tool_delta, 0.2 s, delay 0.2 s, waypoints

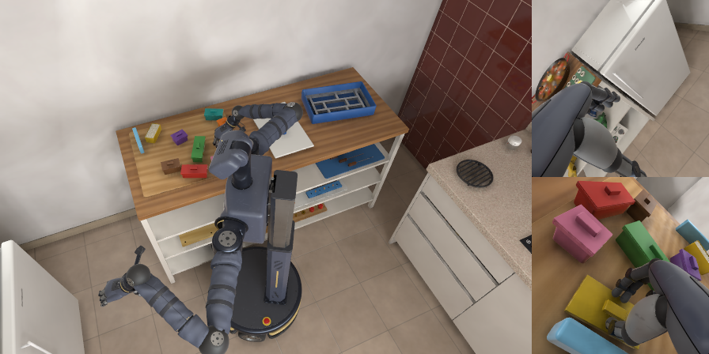R -214 1540 1393, 0 100 0, -92 0 -40, 28, tips 14 25 124, 24 68 125, 7 68 125, -10 40 66, -21 39 60. L -493 1330 488, 0 100 0, 100 0 3, 96, tips 15 12 123, 21 -106 124, 4 -106 125, -13 -107 122, -28 -104 102. Base. Camera 1572, 1 79 61, 100 -1 0

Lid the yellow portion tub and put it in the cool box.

R500500502499500501480t500512500i500489500m500489500r500500499l500500500 L501500500500500500500 B500500500
